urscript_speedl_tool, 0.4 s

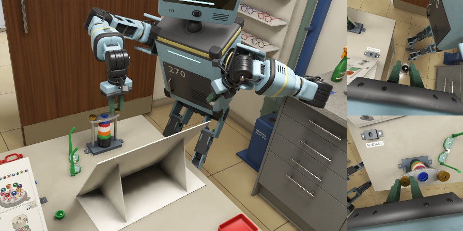R -140 720 1122, 0 100 1, -76 1 -65, 25. L 227 645 1148, -30 85 43, 82 -1 58, 23. Base. Camera 888, 6 54 84, 99 -12 0

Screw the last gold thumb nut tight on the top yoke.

speedl(in_tool([0.000, 0.000, 0.000, 0.00, 0.00, -1.92]), a=5) # right
rq_move(163) # right
speedl(in_tool([0.000, 0.000, 0.000, 0.00, 0.00, 0.00]), a=5) # left
rq_move(223) # left
set_base([0.000, 0.000, 0.000])
